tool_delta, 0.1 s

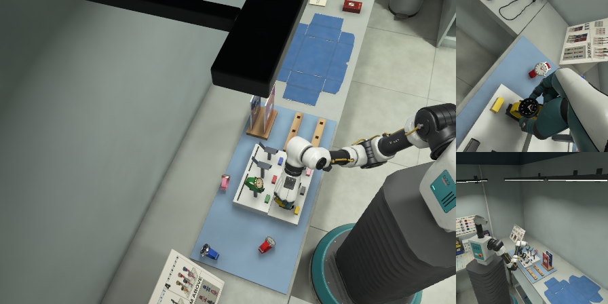R 132 1279 518, -4 100 3, -34 2 -94, 21, tips 15 22 124, 15 70 125, 6 45 62, -10 43 56, -22 42 51. Base. Camera 1397, -6 87 49, 100 7 0

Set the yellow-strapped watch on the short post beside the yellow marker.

R501500501499500501485t501515497i502486497m500500500r500500500l500500500 B500500500
